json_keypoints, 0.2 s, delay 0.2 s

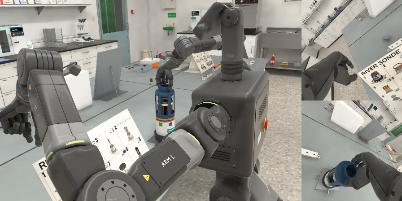R 380 -248 279, 0 1 -100, 95 -32 0, 48, tips 14 16 124, 21 80 125, 3 79 125, -13 73 121, -28 76 109. L 381 439 333, 0 0 -100, -100 0 0, 9, tips 15 -30 124, 15 -65 125, 6 -43 74, -10 -40 66, -22 -39 60. Base. Camera -161 747 626, 50 -80 -34, -85 -52 -3
{"right": {"points": [380.0, -249.7, 399.2, 347.6, -237.6, 279.4, 412.4, -259.1, 279.1], "thumb": [13.6, 16.3, 124.2], "index": [21.0, 79.9, 125.4], "middle": [3.4, 79.2, 125.3], "ring": [-12.9, 73.4, 121.4], "little": [-27.6, 75.8, 108.9]}, "left": {"points": [381.4, 438.8, 452.6, 366.3, 438.9, 332.7, 395.8, 438.9, 332.6], "thumb": [15.3, -29.6, 124.4], "index": [15.5, -64.8, 125.1], "middle": [6.3, -43.4, 73.9], "ring": [-9.5, -40.0, 65.8], "little": [-21.6, -39.4, 59.7]}, "base": [0.0, 0.0, 0.000]}

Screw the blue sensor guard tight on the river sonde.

{"right": {"points": [381.5, -247.2, 400.0, 372.6, -222.4, 279.9, 391.0, -272.4, 280.0], "thumb": [18.5, 44.9, 117.2], "index": [20.3, 63.2, 123.0], "middle": [4.0, 70.6, 123.6], "ring": [-12.9, 73.3, 121.3]}, "left": {"points": [381.6, 440.2, 452.0, 366.5, 440.1, 332.1, 396.0, 440.1, 332.0], "thumb": [15.5, -30.0, 124.4], "index": [15.4, -64.6, 125.0], "middle": [6.2, -43.9, 73.7], "ring": [-9.5, -40.5, 65.7], "little": [-21.5, -39.5, 59.7]}, "base": [0.0, -0.1, 0.000]}
